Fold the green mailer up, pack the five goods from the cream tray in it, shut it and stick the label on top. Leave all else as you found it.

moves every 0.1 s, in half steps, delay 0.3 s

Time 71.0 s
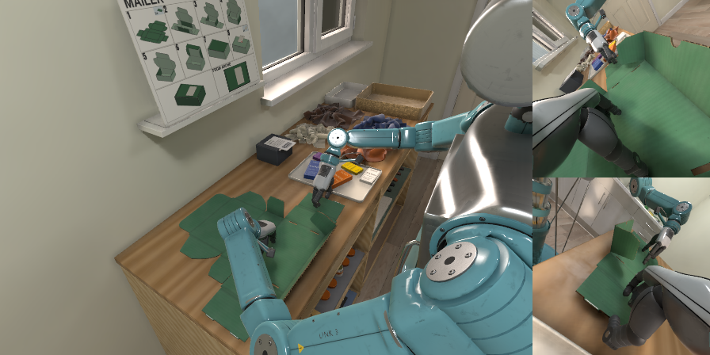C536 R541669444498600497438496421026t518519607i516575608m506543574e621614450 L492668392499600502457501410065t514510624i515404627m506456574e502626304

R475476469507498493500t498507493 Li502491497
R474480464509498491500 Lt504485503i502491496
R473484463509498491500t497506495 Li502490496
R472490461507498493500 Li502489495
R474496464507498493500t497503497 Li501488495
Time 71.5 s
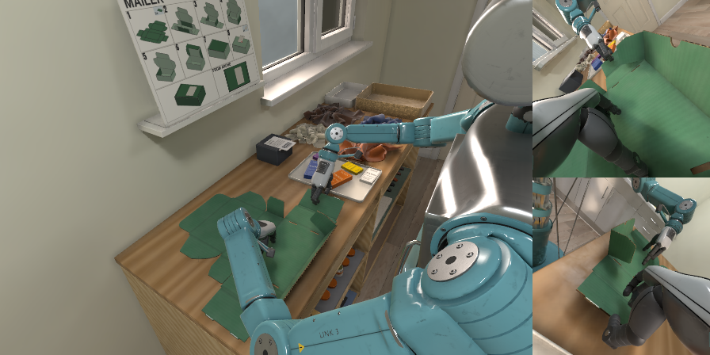C536 R540663443503600504438505421024t519520606i516575608m506543574e619610452 L492668391499600501457501410065t514509624i515403626m506456574e502626304

R480508475505498494500t497501498 Li501488495
Rt497499499 Li501489495
Rt497497501 Lt505486503i501490495
Rt497495502 Li501492496
Rt497494502 Li501492496
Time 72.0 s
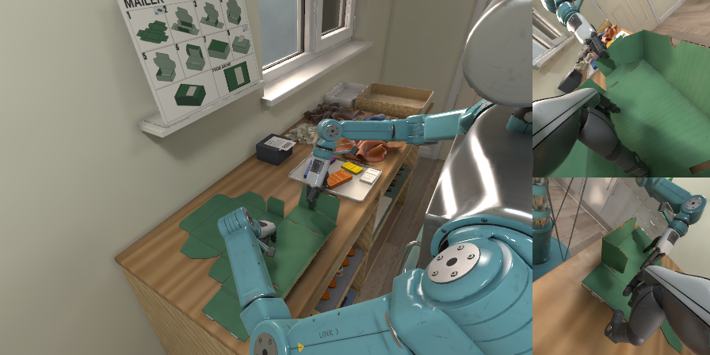C536 R535657437509599513439515422018t518526602i516575608m506543574e613609452 L492668391498600500457499410067t514508624i515397625m506456574e501625304

Rt498494502 Lt506486503i501493496
R501522504496500501500 L505534497501500494500i501494496
R515526524491500504500t498497500 L503540490498500494500
R526534540484498509500 L502544486i501495497
R529544548476498517500 L502546486498500494500t507486503i501496497
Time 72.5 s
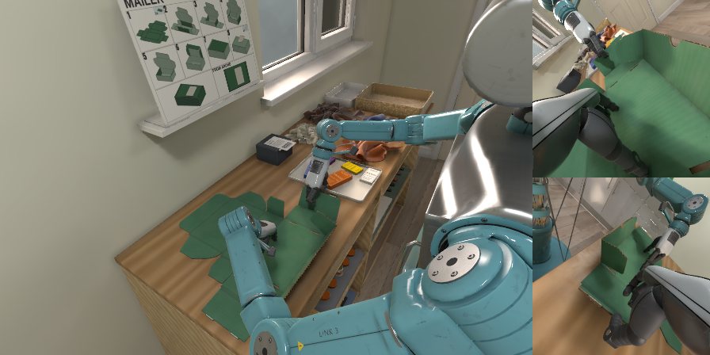C536 R535657437509599513439516422024t517520605i516575608m506543574e613609452 L492668391498600499457498410069t514509624i515393623m506456574e501625305

R525548541471500521500t499500500 Li501497498
R511546522469500522500t501500500 Li501498498
R494536499471500521500t501501500 Li500499498
R482520481472500520500 Li500499499
R476498473477500516500 Lt507488502i500500499
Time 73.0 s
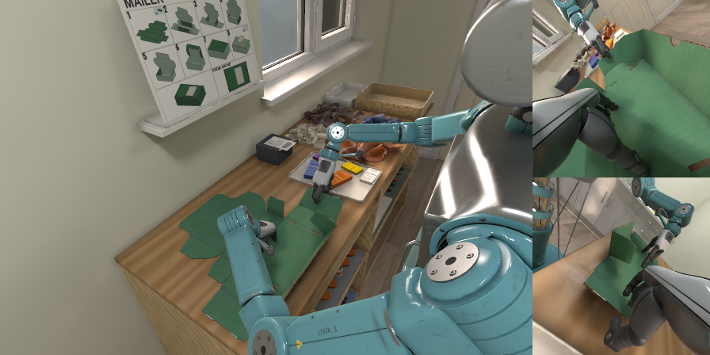C536 R541665445498600497439497421026t515518606i516575608m506543574e622611451 L492668391498600498456497410068t514507624i515391622m506456574e501625305

R476472473485500510500 Lt508488502i501501499
R479454474 Li501501499
R476440470505500494500 Li501501500
R470434465517500486500 Li501502500
R463434455526500481500
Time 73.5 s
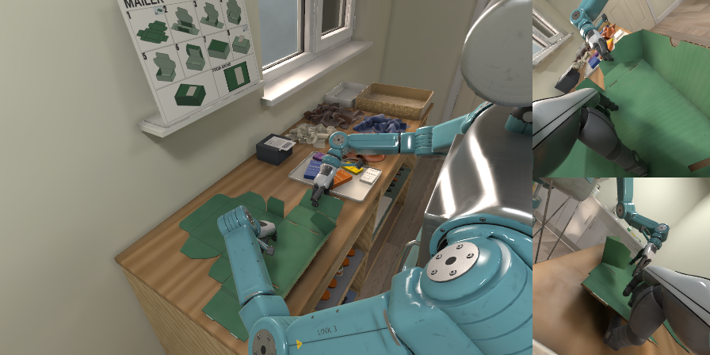C536 R537667440483595476442470424025t516519606i516575608m506543574e621617447 L492668391498600498456497410068t514507624i515392623m506456574e501625305

R457440447529500479500 Lt508487503
R451450439531500478500 Li500502500
R447462432530500476500 Li501503500
R445476426530500476500 Lt509487503i501503500
R446488431529500479500e396478479 Li501503500
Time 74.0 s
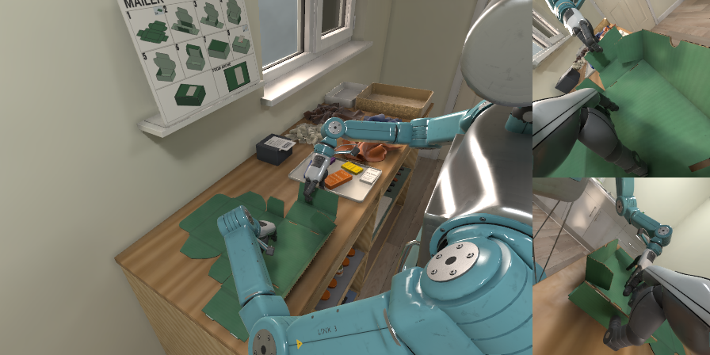C536 R530651430494599491440489421026t516518606i516575608m506543574e615611451 L492668391498600498456498410069t514508624i515393623m506456574e501625305

R459498450523500484500 Li501503500
R477496475511500492500
R491474491498500501500 Lt509488502i500503500
R497450500489500508500 Li500503500
R497442502485500510500 Li500504500
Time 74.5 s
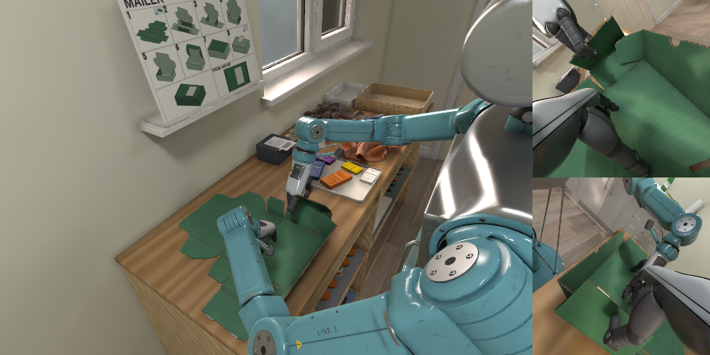C536 R519645414512598517441521422026t516518606i516575608m506543574e591606448 L492668391499600499456498410068t515508624i515393623m506456574e501625305

R496452501484500509500 Li500504500
R496474501
Li501504500
R497502502500500500500 Lt509487503
hold
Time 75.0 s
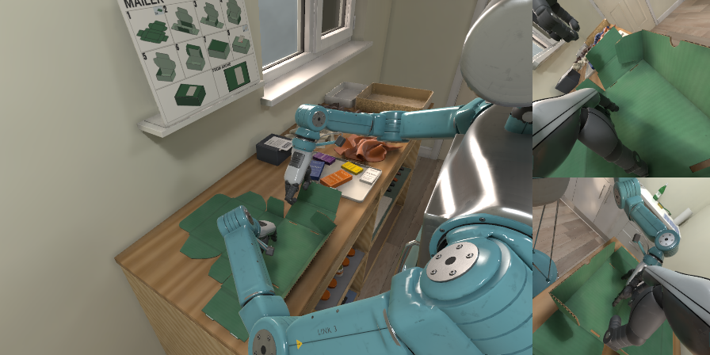C536 R518633412507599510440512421025t516519606i516575608m506543574e591603449 L492668391499600499456498410069t515508624i515394623m506456574e501625305

Rt500499500i500501500 L504544485t509487503i500507502
R496502501t499493505i499507505 L504522485i500509504
R496500501t499489512i499512513 L503490488i500510504
R497496500t499486516i499513516 L501454474501496494500i501513505
Rt498483513i500515512 L497420458503490498500t505495501i501509503
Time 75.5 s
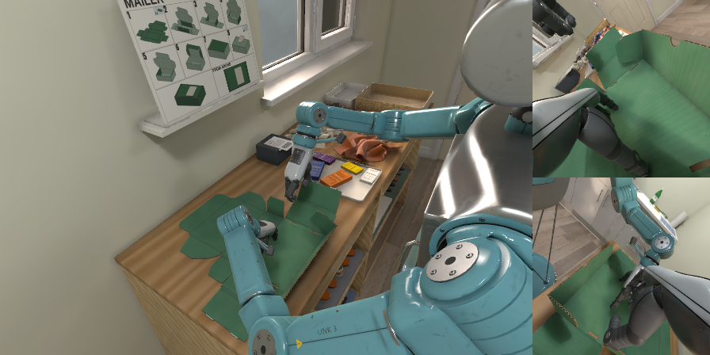C536 R518632412506599509440511421026t516519606i516575608m506543574e591603449 L492668391499600498456498410069t515508624i515392621m506456574e501625305

R490518485497506502500t500485507i500514505 L493408446502488499500t495507498i500500501
R470554468492512506500t501491502i500509501 L491410443502488499500t492511498i500497499
R459578456490516507500t501497500 L497430438504482502500
R457582454491518509500t500498500 L510460431507474507500
R466586463493516507500 L519482427509468509500
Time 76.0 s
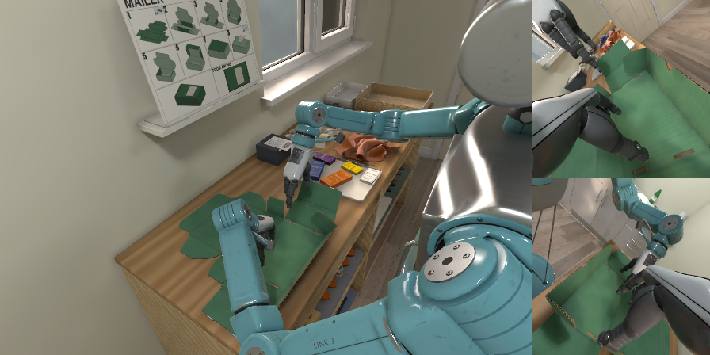C536 R517633411506600508438510422058t514497624i515597625m506543574e591603449 L492654383500600498461498408053t523497627i515403626m506456574e497623297

R479592478495510506500 L524488427510468510500t499501500i500496499
R490592490 L533500432507468507500
R498584497500502503500 L546516437501470502500
R499564498 L558536444495472493500
R502542499 L566550448492476489500
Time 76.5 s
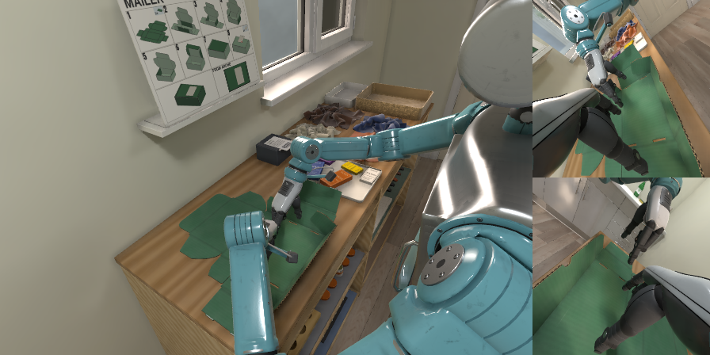C536 R507654402501600500428501430065t515492624i515601625m506543574e590615440 L494643365493600504483503402063t516507625i515403626m506456574e499624276

R500528500 L550540464493484490500
R503530500 L524518485497492495500
R502532503 L504506499
Ri500502500
R505532504t500504501
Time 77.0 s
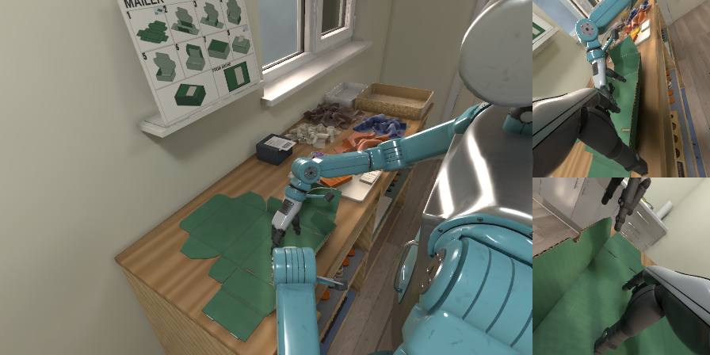C536 R507668401499600500428499431066t515491624i515600625m506543574e591620436 L509651351497600501506501400065t515507625i515399625m506456574e512627259

hold
Ri500503499
Rt500507502i500499501
Rt500511502i500494501m500500497
Rt500510502 L495502503
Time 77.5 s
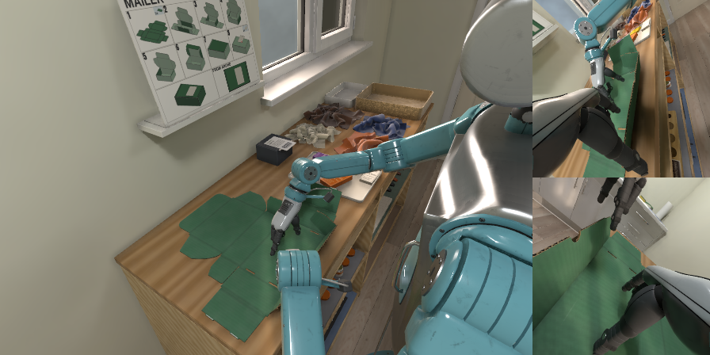C536 R506668401499600500428499431067t515489624i515600626m506543574e591620436 L509651351497600500507500400065t515507624i515399625m506456574e512628260

Rt500509502i500495501m500500497
Rt500508502i500496501m500500497 L495502503
Rt500507502i500497501m500500497
Rt500506502i500498501
Ri500499500
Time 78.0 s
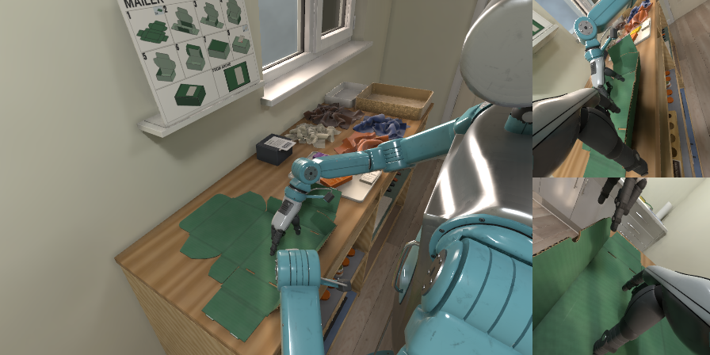C536 R506668401499600500428499431068t515489623i515600625m506543571e591620436 L509651351497600500507500400065t515507624i515399625m506456574e512628260

Rt499505501m500500501 L497506502t500497500i500502500
Rt499507502i500497501m500500502 L492516506505500504500t500491500i500508500
Rt500513503i501492502m500500501 L487524509510500510500t500498501i500503501
Rt500519503i501487502m500501498 L485528510511500512500t500491501i500509502m500500498
Rt500523504i501482503m500500497 L485532513511500512500t500499499i500502499m499500500
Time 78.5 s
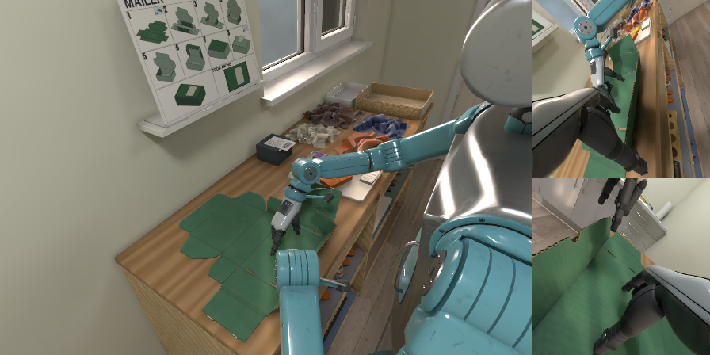C536 R506668400499600500428499431067t515489623i515599626m506543569e591620436 L508653352496600502507502400059t515504625i515403626m506456574e512628259

Rm500500497 L474546516513500515500t500498499i500500499
Rt500518503i500486502m500500497 L467548519514502517500i500497498m500500501
Rt500514503i500491502m500500497 L460528524507508513500t500501500i500499500
Rt500512503i500492502m500500497 L460502526499514506500t500488501i500513501m501500498
Rt500510502i500494501m500501498 L468490530494518499500t501476500i501525500m500500497
